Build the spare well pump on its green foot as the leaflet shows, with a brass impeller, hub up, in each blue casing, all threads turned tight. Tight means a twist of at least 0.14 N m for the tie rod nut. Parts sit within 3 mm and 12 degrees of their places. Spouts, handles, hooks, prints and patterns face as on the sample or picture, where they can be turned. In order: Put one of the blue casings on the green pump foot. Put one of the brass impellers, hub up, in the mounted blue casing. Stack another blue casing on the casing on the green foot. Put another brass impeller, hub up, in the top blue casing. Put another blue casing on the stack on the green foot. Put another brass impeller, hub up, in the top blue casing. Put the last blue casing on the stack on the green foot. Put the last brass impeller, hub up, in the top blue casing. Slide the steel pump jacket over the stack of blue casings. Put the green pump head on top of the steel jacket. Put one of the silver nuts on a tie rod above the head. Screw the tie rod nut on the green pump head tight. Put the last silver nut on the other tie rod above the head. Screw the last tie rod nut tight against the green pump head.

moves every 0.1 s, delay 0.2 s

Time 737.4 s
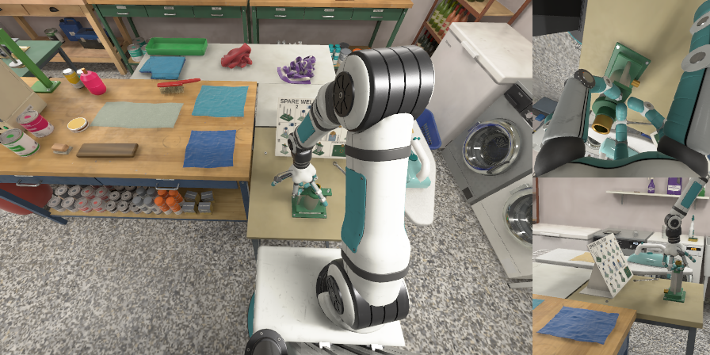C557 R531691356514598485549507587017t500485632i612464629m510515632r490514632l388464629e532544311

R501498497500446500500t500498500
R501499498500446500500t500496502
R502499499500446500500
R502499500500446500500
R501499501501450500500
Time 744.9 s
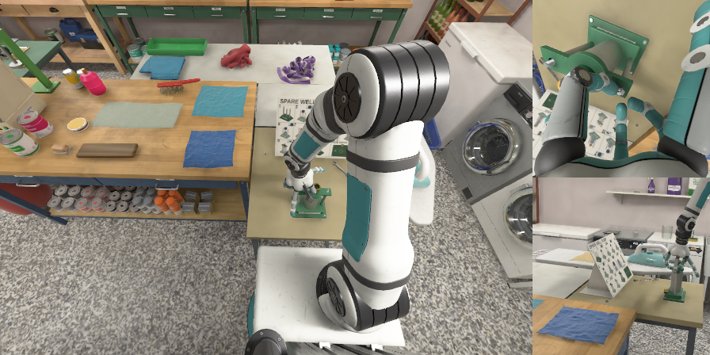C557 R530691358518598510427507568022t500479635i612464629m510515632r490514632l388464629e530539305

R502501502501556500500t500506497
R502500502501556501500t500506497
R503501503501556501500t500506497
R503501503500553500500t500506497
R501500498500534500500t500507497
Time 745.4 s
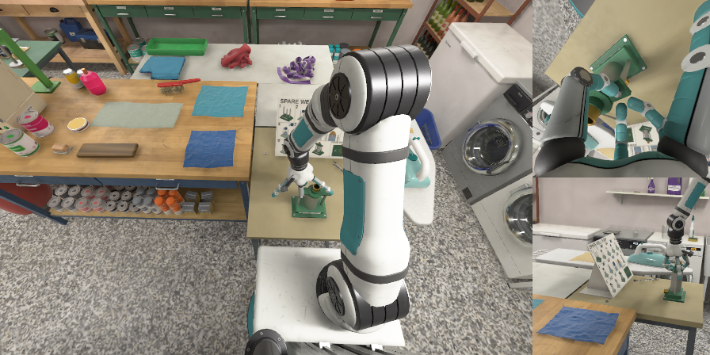C557 R531691358518598490518507598021t500480633i612464629m510515632r490514632l388464629e530543310

R499499493500510500500
R499499492501481500500
R501499493500458500500
R501498495500448500500t500500499
R501498497500446500500t500497501
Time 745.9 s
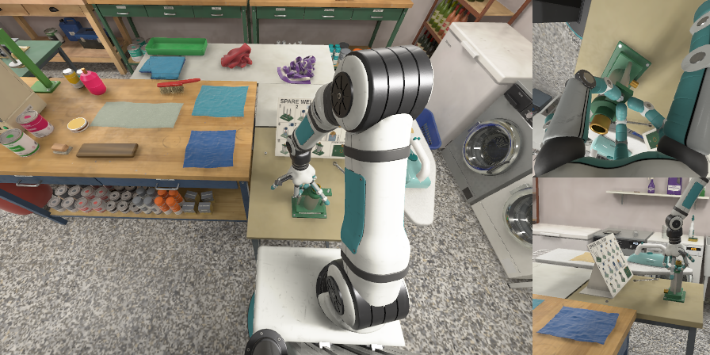C557 R531691355517598487535506593017t500486631i612464629m510515632r490514632l388464629e531543311

R501499498500446500500t500496502
R502499499500446500500
R502499500500446500500
R501499501500450500500
R501499500500468500500
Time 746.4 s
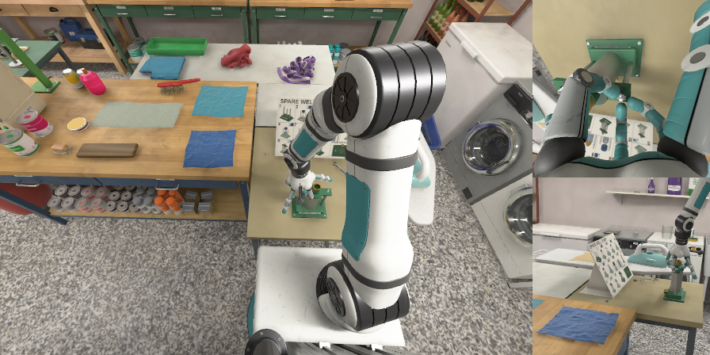C557 R531691355520598505449507585019t500483632i612464629m510515632r490514632l388464629e530540305

hold
hold
hold
R497499503
R494499506500504500500
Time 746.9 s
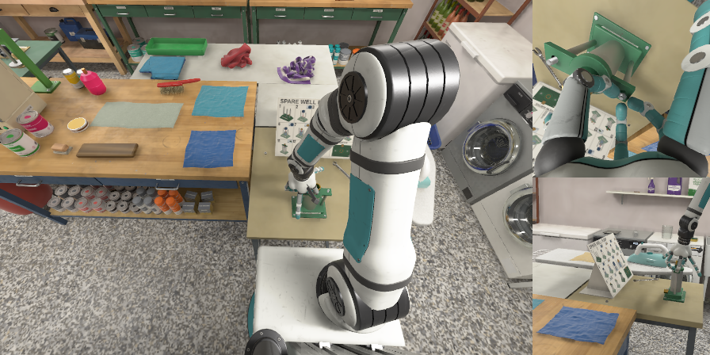C557 R531691356516598514415507551019t500483632i612464629m510515632r490514632l388464629e531538303

R496500505500522500500
R500500503500542501500
R502501502501553501500
R502501502501555500500t500505497
R502501502500555500500t500506497
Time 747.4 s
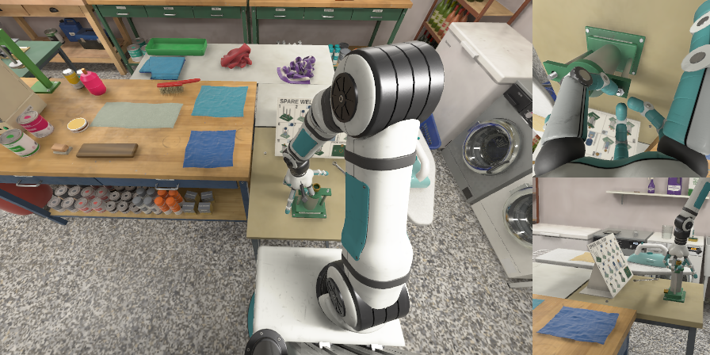C557 R530691358520598506442507581022t500479635i612464629m510515632r490514632l388464629e529540306

R502501502500556500500
R503501503500556500500t500506496
R503501503501552500500t500506496
R501501498501533500500
R499499493501509501500t500507497
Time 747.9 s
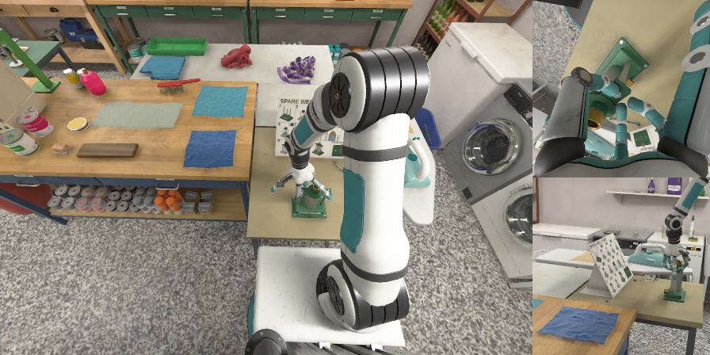C557 R531691358516598486537507592021t500480633i612464629m510515632r490514632l388464629e531544312

R500498492500480501500
R502498493500458500500
R501499495500447500500t500499501
R501499497500446500500t500496502
R501499498500446500500t500496502
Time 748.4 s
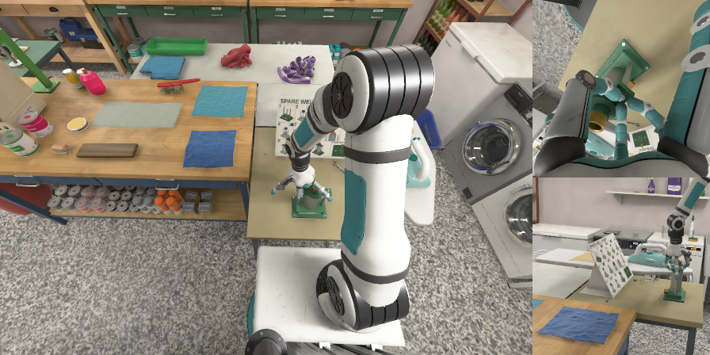C557 R531691355518598490516507598016t500487630i612464629m510515632r490514632l388464629e531543310

R502499499501446500500
R502499500501446500500
R501499501500450500500
R497499504500468500500
R494499506500492500500
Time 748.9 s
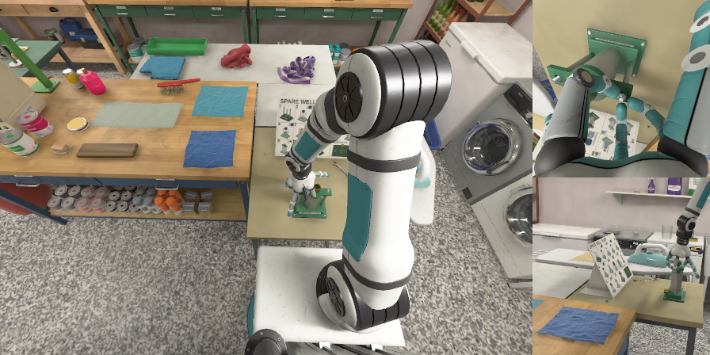C557 R531691356518598511426506567019t500483632i612464629m510515632r490514632l388464629e531539304

R496500505500521500500t500499500
R500500503500543500500
R501500502500553500500t500504498
R501500501500556500500t500505497
R501501501501557500500t500506497
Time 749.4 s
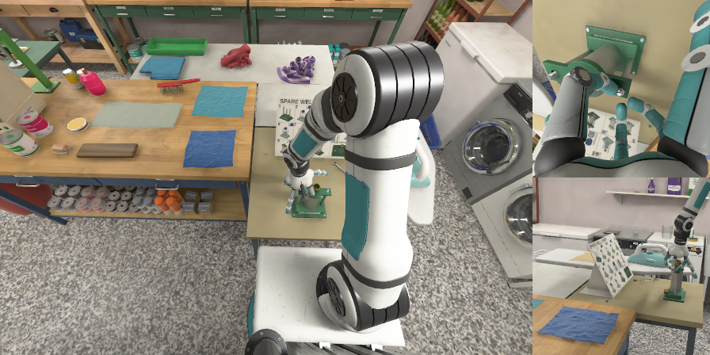C557 R530691358520598506441507581022t500478635i612464629m510515632r490514632l388464629e529540306

R502501502501556500500t500507496
R502501503501556501500
R503501503500553501500t500507496
R501500498500534500500
R500499493500510500500
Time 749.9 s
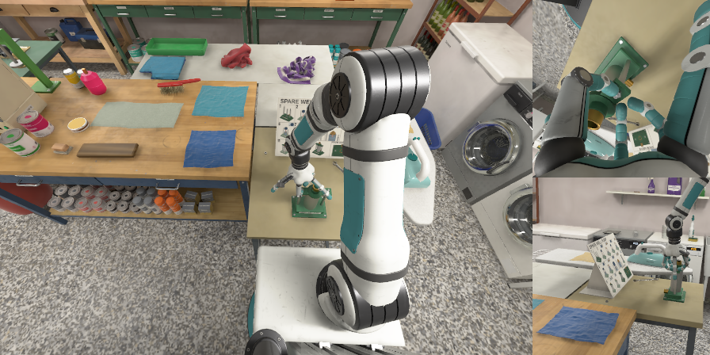C557 R531691358516598487537507593021t500480633i612464629m510515632r490514632l388464629e531544312

R500498492501481500500t500506497
R501498493500458500500
R501498495500448500500t500501500
R501499498500446500500t500497502
R501499498500446500500t500496502
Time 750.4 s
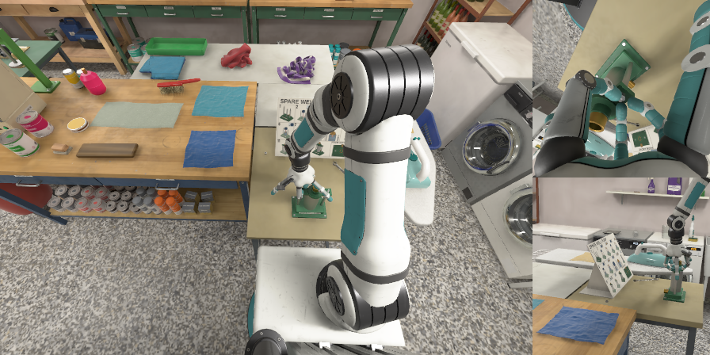C557 R531691355519598490516507598016t500487630i612464629m510515632r490514632l388464629e531543310

R501499499500446500500t500496502
R502499500500446500500
R502499500500450500500
R501498500500468500500
hold
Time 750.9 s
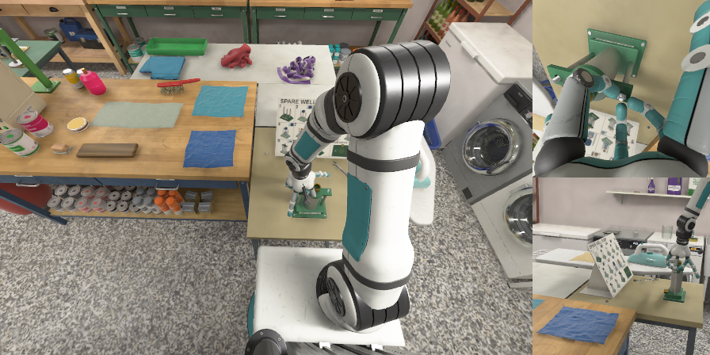C557 R531691356518598510426507567019t500482633i612464629m510515632r490514632l388464629e531539305

hold
hold
R501500497501498500500t500502500m500499500r501499500
R501500495501496500500t500505500m498496500r503496500
Rt500505500
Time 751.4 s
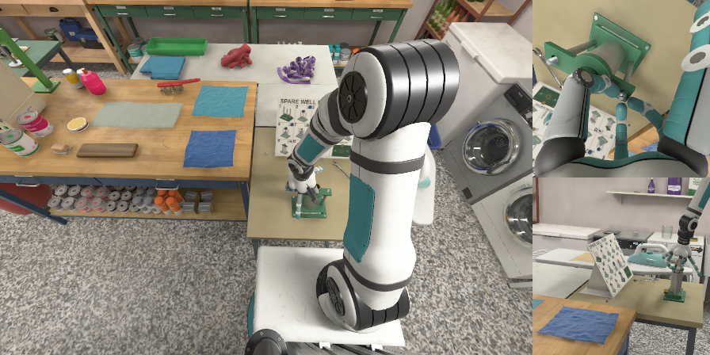C557 R531691356516598513414507551019t500482633i612464629m510515632r490514632l388464629e531538303

Rt500505500m497496500r503496500
Rt500505500m497496500r503496500
R501500499500501500500t500501500m497496500r501498500
R501500499500502501500t500500499m497496500r500500499
R501500499t500505496i500500501m497497497r503496496l500500501
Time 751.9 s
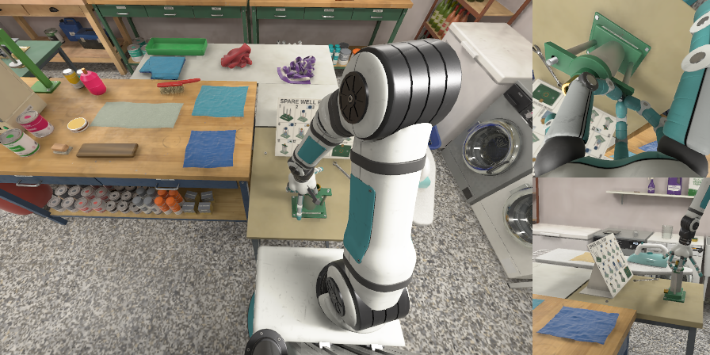C557 R531691355516598515413507549008t500488634i612464629m507510633r493510634l388464629e531538303

R501500499500502500500t500513490i498501502m494492491r507490491l503501503
R501500499500502500500t500519484i494502505m490488486r511486486l506502505
R501500499500503500500t500517486i494502505m491489488r509487488l506502505
R501500499500505500500t500518484i494502505m490487486r510485486l506502505
R501501500500506500500t500520482i494502505m489486484r511483484l506502505
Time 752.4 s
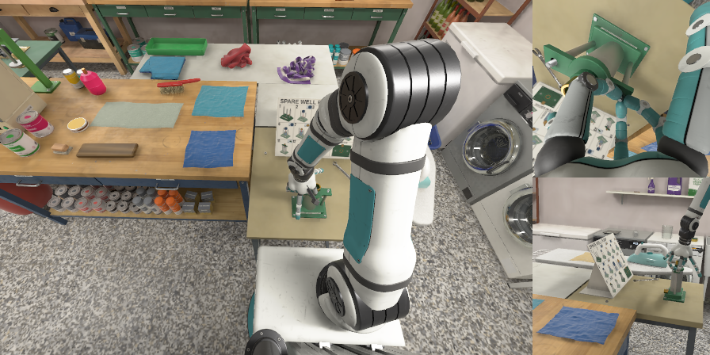C557 R531691355515598514415506552008t500488634i609465632m507509633r493510633l391465633e531538303

R501501500500507500500t500520481i494502504m489485483r512483483l506502504
R501501500500508500500i494502504l506502504
R501501500500509500500i493502504l507502504
R501501499500512500500i493502504r511483483l507502504
R501502499500514501500i493502504m488485483l507502504
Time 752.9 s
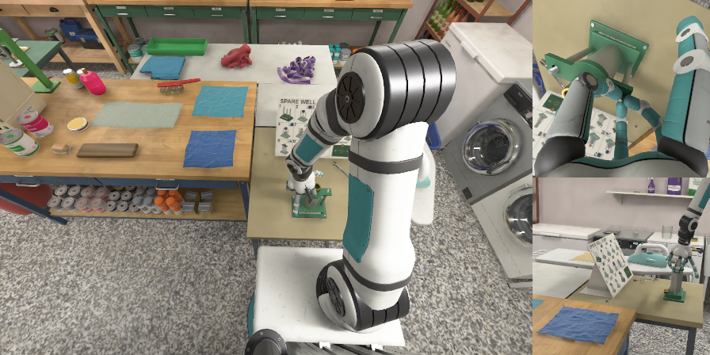C557 R531691355518598512422507562008t500488634i600468639m507509633r493510633l400468639e531538304

R501502499500515501500l506502503
R501502499500515500500i495501503l505502503
R501502499500515500500
R501502499500515500500
R501502499500516500500
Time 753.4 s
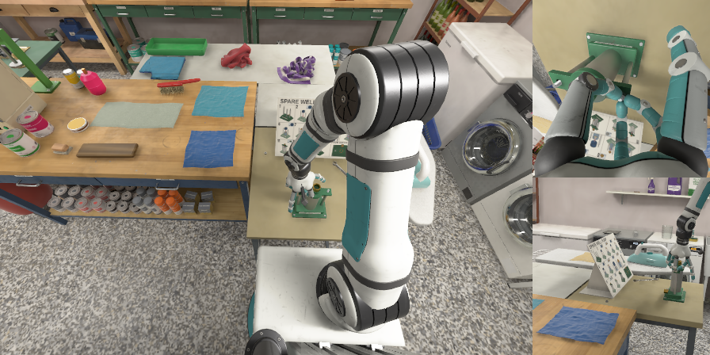C557 R531691355520598507440506580008t500488634i592470644m508509633r493511633l409471644e530539305

R501502499500516500500
R501502499500515501500
R501502499500515501500
R501502499500516500500
R501502499500515500500
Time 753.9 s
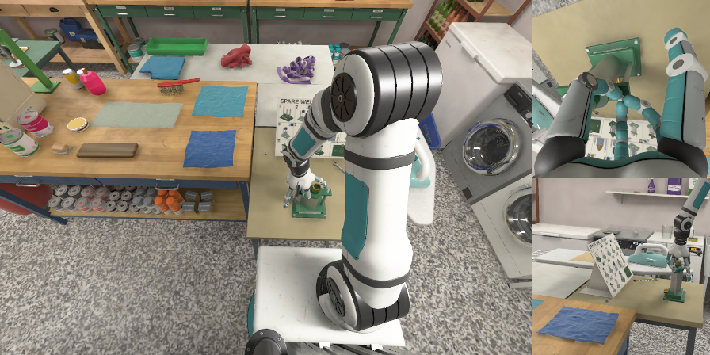C557 R531691355521598502461506592008t500488634i590470645m508509633r494511633l410471645e530540306

R501502498500509500500i499501500m486486483r509482484
hold
hold
R501502498500507500500
R501502498500514500500
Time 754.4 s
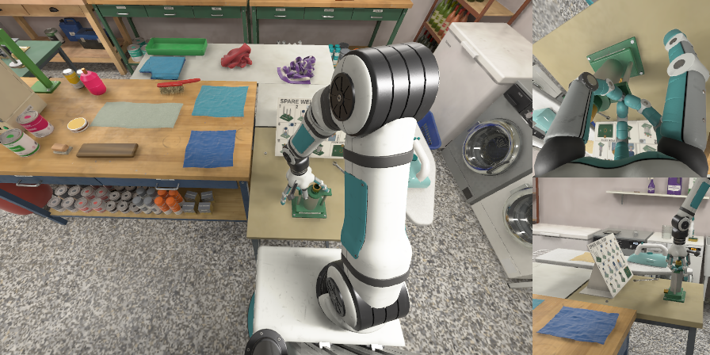C557 R531691355521598498479506598008t500488634i589471645m509508633r494511633l410471645e530541307

R502502498500517500500m485487482r508481483
R502502498500517500500
R501502498500518500500
R501502498500518500500
R501502499500517500500
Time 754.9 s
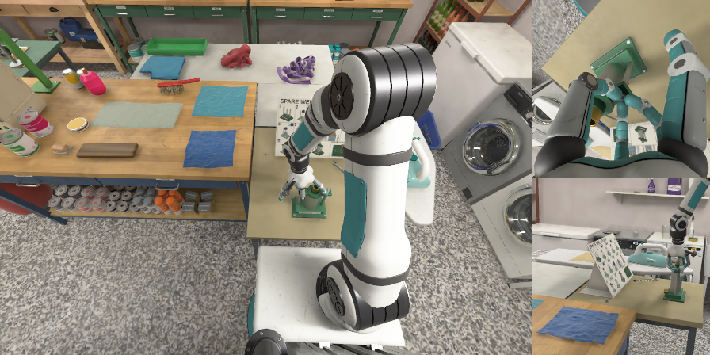C557 R531691355520598493503506600009t500488634i589471645m510508633r495511633l410471645e530542308

R502502499500517500500t501520481m482488482r507480483
R502502499500518500500
R502502499500518500500
R502502498500517500500
R501502498500516500500
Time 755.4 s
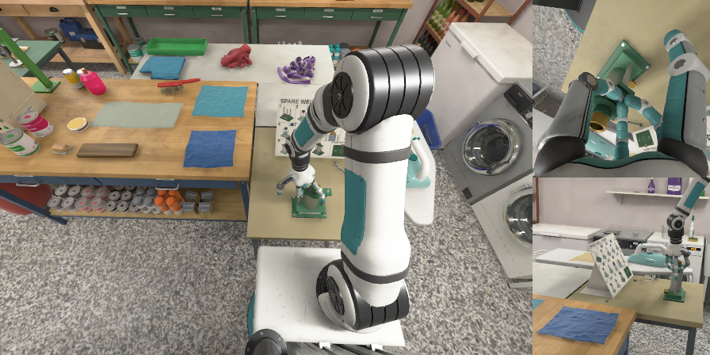C557 R531691355517598487534506594008t500488634i589471645m509508633r495511633l410471645e531543310

R501502498500511500500
Rt501521480m484488484r506480483
hold
hold
R501499499500500500500t501521480m485489485r505479483
